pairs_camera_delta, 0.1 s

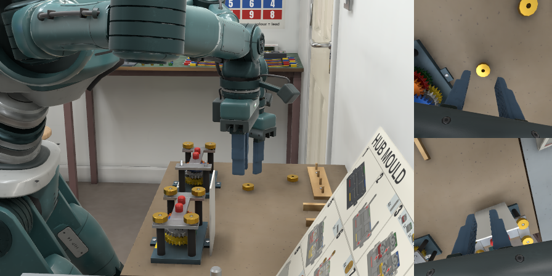R 57 46 1025, 1 96 28, -23 27 -93, 21. L 91 60 1308, 0 96 28, 72 19 -67, 38. Base. Camera 485, -1 -96 -28

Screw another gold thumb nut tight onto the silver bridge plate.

R: position x=+0 y=+0 z=+0 | L: position x=+0 y=+4 z=+1 rotation rx=+0.0 ry=+0.1 rz=+0.0 | base forward=+0 left=+0 turn_left=+0.0
